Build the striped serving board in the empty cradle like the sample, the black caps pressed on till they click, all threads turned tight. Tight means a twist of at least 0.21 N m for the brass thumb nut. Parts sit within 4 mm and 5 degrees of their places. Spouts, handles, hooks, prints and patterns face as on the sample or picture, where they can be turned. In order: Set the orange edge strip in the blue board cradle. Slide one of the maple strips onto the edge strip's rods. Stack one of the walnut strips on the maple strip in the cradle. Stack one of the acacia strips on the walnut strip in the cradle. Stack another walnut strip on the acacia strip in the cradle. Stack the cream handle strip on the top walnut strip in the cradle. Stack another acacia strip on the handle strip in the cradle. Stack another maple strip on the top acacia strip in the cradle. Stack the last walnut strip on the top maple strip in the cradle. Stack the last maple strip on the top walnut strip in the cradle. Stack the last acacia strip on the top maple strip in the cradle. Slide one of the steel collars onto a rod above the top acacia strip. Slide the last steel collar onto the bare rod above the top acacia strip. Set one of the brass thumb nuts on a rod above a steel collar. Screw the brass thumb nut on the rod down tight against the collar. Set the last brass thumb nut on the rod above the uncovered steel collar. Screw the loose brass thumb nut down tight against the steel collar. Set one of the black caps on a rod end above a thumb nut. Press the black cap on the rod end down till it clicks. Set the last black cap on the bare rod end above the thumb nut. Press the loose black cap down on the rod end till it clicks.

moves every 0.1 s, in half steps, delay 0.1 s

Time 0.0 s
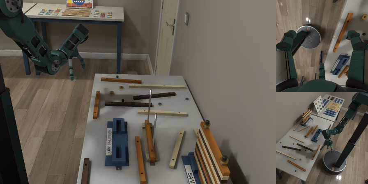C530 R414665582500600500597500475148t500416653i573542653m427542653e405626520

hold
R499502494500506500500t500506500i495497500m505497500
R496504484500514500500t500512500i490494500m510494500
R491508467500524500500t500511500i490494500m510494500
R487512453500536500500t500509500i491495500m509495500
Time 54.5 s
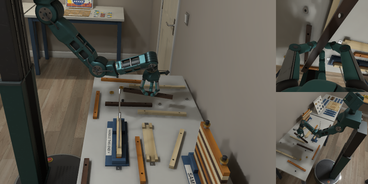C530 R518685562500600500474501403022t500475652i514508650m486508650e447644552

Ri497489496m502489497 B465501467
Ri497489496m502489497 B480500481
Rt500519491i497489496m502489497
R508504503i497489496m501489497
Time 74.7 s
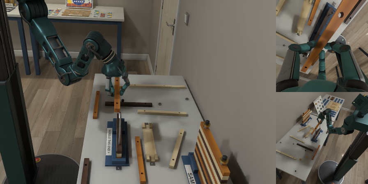C530 R481647497506600501400506493021t500474653i513508649m487507649e427640523

hold
hold
hold
hold
R504502502
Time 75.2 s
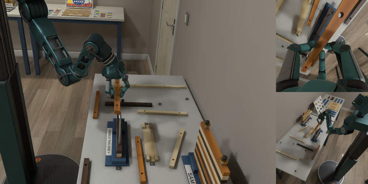C530 R481648497505600500400505493021t500474653i513508649m487507649e426641524

R508504501502500498500
R510504501
R508504501502500498500
R508504503502500496500
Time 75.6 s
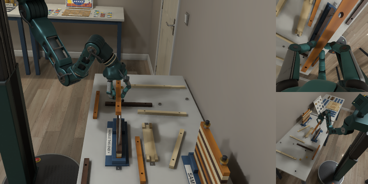C530 R482649497506600501400506493021t500474653i513508649m487507649e427641524

R508506503504500496500
R508506501
R504508500
R500510500
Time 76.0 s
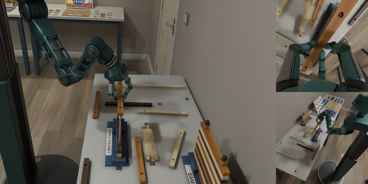C530 R484651498509600503401509493021t500474653i513508649m487507649e426642525

R500510500
R500510500
R500510500
R500510500
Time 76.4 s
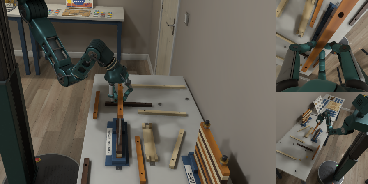C530 R484653498509600503401509493021t500474653i513508649m487507649e425643525

R500508500
R498506500
R498504502
hold
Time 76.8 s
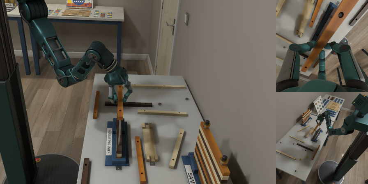C530 R484655498509600503401509493021t500474653i513508649m487507649e425644526

hold
hold
R500516500
R500536500
R500558500
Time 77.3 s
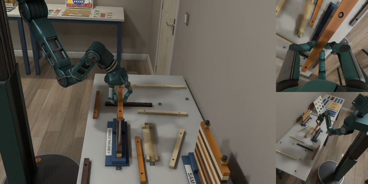C530 R484657498509600503401509493021t500474653i513508649m487507649e424644527

R500576500
R500588500
R500594500
R500590500
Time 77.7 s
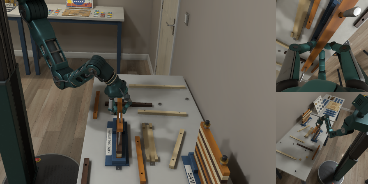C530 R484675498508600503401508493020t500474653i513507649m487507649e417652533

R500580500
R500562500
R500546500
R500532502
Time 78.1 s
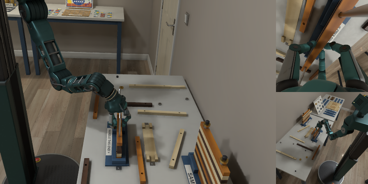C530 R484690498508600503401509493020t500474653i513507649m487507649e414654535

R500520502
R500510500
hold
hold
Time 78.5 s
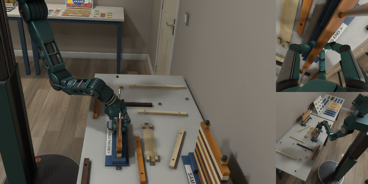C530 R484695498509600503401509493020t500474653i513507649m487507649e413655536

Rt500514495i492496496m508496496
Rt500505499i497498499m503498499
Rt500499500i501500500m499500500
Ri501501500m499501500
Rt500499499i502501500m498501500
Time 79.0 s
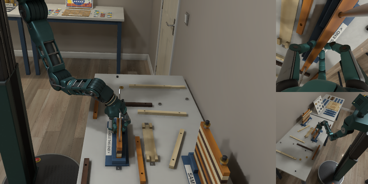C530 R484695498509600503401509493022t500473653i513508649m487508649e413655536

Rt500498499i502501500m498501500
Rt500495499i508504501m492505501
Rt500493499i514508502m486508502
Rt500496500i513507503m487507503
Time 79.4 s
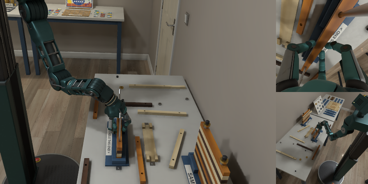C530 R484695498509600503401509493032t500468652i518510650m482510650e413655536

Rt500499500
R500498500t500501500i503502501m497502501
R498484500t500501500
R498464502
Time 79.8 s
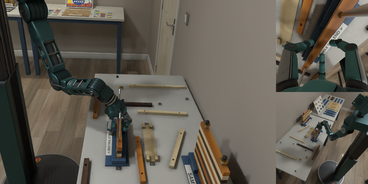C530 R484695498509600503401509493050t500466652i528516652m472516652e413655536

R497440508500496500500
R496420517498488502500
R493402533498480502500
R493392547500472502500
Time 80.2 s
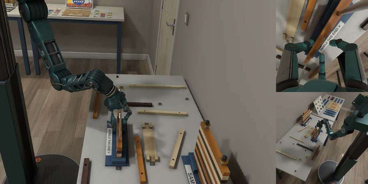C530 R483680500508600502401508487049t500466652i528516652m472516652e416653534

R494392555502468498500
R496396563503466492500
R503408568503466488500
R511424571503466486500
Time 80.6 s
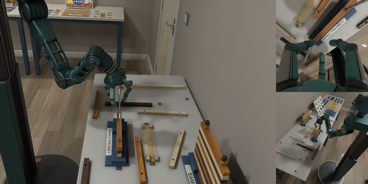C530 R483660511511599504406512467050t500466652i528516652m472516652e421649532

R520450574501468488500
R526476576497470492500
R528506582492468497500
R527530586490466501500
